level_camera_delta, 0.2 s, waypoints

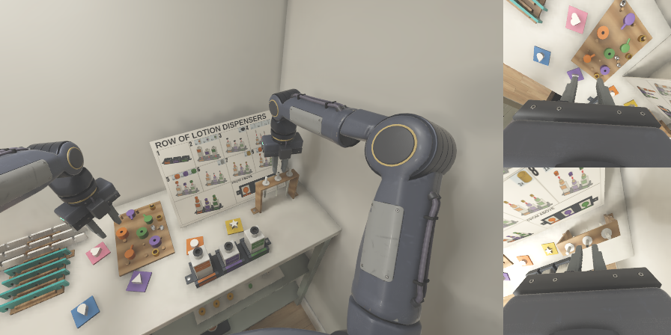R 88 517 533, 0 100 0, 99 0 17, 18. L -362 517 322, 3 100 -2, 48 0 88, 35. Base. Camera 696, 0 69 72, 100 0 0

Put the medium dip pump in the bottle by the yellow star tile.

R500501501500500500500 L453498496501500503500 B500500500
